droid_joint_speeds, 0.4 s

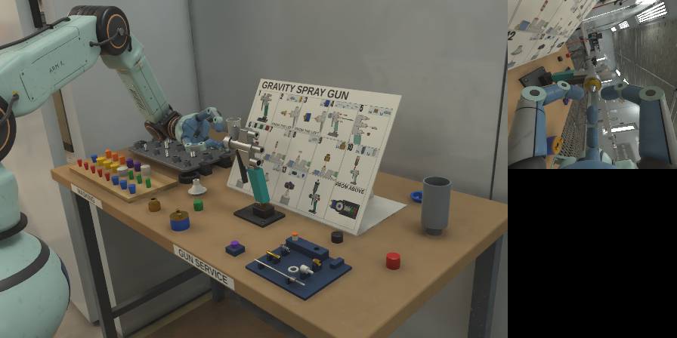R joints -27 60 79 -69 108 -166, 485 21 945, -1 -100 0, -69 1 72, 28, tips 0 -22 133, 19 11 132, -19 11 132. Torso joints 260. Base. Camera -170 -836 1268, 62 70 -35, 73 -68 -7

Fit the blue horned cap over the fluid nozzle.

[0.11, -0.07, 0.16, -0.07, -0.10, 0.06, 0.86, 0.000, 0.017, 0.001, -0.012, -0.008, 0.000, 0.013, -0.008, 0.000, 0.000, 0.000, 0.000, 0.000]
